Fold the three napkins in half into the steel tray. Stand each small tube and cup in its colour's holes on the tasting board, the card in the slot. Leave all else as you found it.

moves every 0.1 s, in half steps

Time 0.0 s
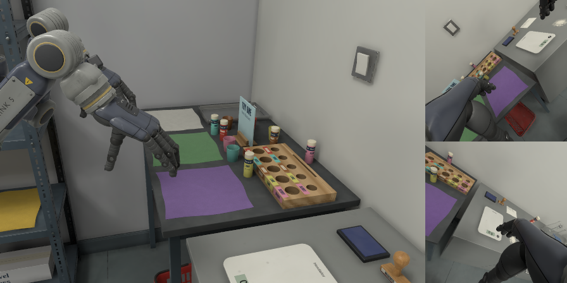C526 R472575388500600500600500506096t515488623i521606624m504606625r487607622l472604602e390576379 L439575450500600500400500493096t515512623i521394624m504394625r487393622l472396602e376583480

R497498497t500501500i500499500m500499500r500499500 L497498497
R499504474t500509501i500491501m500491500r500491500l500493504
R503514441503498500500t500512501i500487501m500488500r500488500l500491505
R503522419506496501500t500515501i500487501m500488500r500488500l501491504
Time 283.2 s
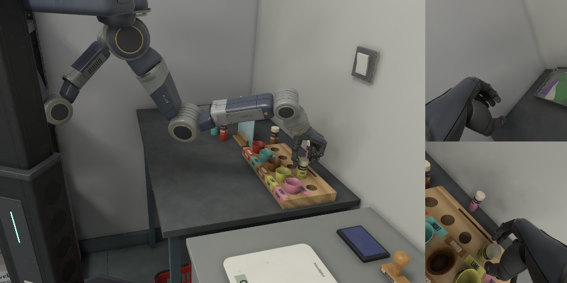C526 R577620478500600500588500547044t515517624i524576625m507576626r490540566l478540559e486593483 L441580594531589534480541411028t515475625i521432626m504432625r488431621l473429609e375597513

R498468498
R498462498l501499501
R496464498
R498478498
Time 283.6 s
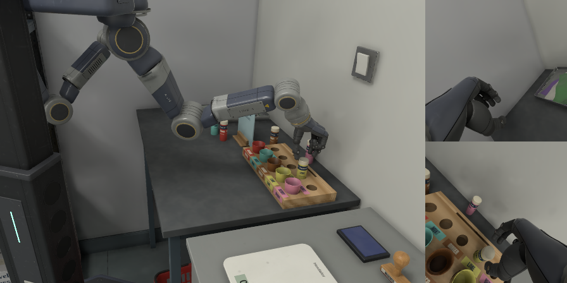C526 R577613478500600500588500547044t515517624i524576625m507576626r490540566l479539560e488592483 L441580594531589534480541411028t515475625i521432626m504432625r488431621l473429609e375597513

R498492498
hold
hold
R475494523500504498500e478510515
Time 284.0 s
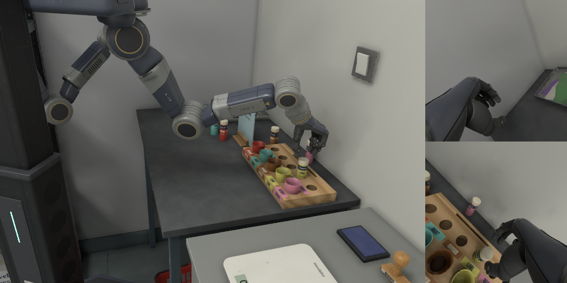C526 R576613478500600500588500547044t515517624i524576625m507576626r490540566l479539560e488592483 L441580594531589534480541411028t515475625i521432626m504432625r488431621l473429609e375597513

R451490546500506498500
R442488555500506500500
R444488555500506500500
R446488553498506500500
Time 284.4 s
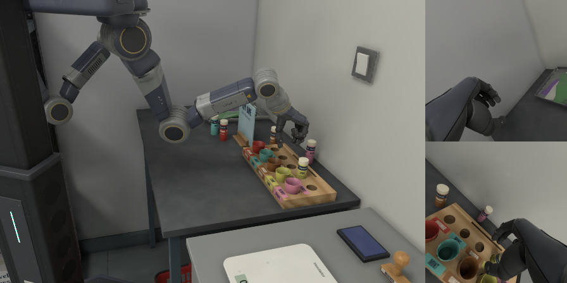C526 R564610491501600499591499542044t515517624i524576625m507576626r490540566l479539560e477596486 L441580594531589534480541411028t515475625i521432626m504432625r488431621l473429609e375597513

R446490553498506500500
R446490553500508500500
R444490555500508500500
R442492555
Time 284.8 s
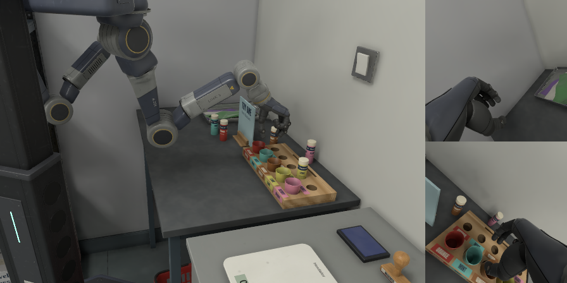C526 R553608503501600498593499537044t515517624i524576625m507576626r490540566l479539560e467600486 L441580594531589534480541411028t515475625i521432626m504432625r488431621l473429609e375597513

R442496553500504500500
R442498551498504500500
R440498553498504500500
R440500553500504500500
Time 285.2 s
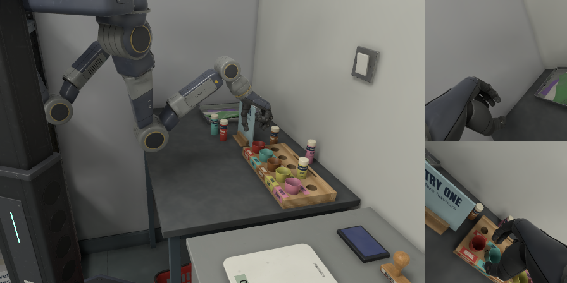C526 R540608515502600497594499534044t515517624i524576625m507576626r490540566l479539560e459602482 L441580594531589534480541411028t515475625i521432626m504432625r488431621l473429609e375597513

R442500553500504500500
R442498553500504500500
R442498555498504500500
R451502564498504500500
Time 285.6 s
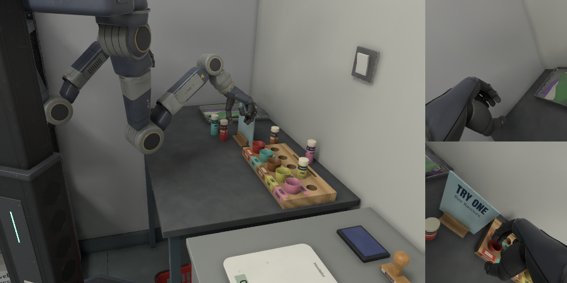C526 R528608527502600496595499531044t515517624i524576625m507576626r490540566l479539560e454603480 L441580594531589534480541411028t515475625i521432626m504432625r488431621l473429609e375597513

R463506575500504500500
R469508580
R469508582498502500500
R467508580498504500500
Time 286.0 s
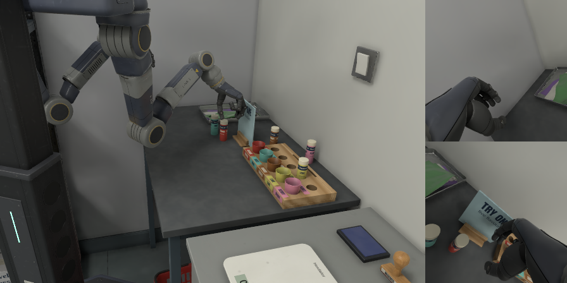C526 R521611545502600495596500529044t515517624i524576625m507576626r490540566l479539560e455602486 L441580594531589534480541411028t515475625i521432626m504432625r488431621l473429609e375597513

R469508576
R478512555
R490518531
R494520519
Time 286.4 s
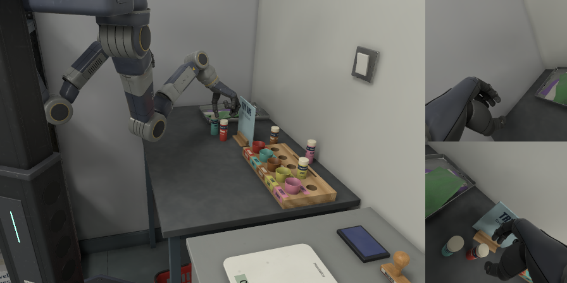C526 R518614556501600495596500528044t515517624i524576625m507576626r490540566l479539560e455600492 L441580594531589534480541411028t515475625i521432626m504432625r488431621l473429609e375597513

R496520517
R497524510
R496528502
R498530498
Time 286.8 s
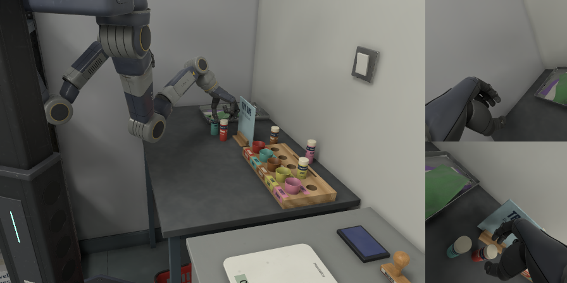C526 R517620558502600495596500528044t515517624i524576625m507576626r490540566l479539560e454600491 L441580594531589534480541411028t515475625i521432626m504432625r488431621l473429609e375597513

R498528498
R498516496
R498504498
hold
hold
